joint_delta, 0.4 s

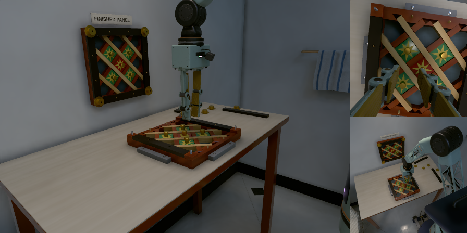R joints -16 28 121 2 31 14, 633 179 107, 0 2 -100, 0 100 2, 43. Torso joints 23. Base. Camera 92 876 359, 64 -71 -29, -75 -66 -3

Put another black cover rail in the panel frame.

R587490525481489430501 B500500500
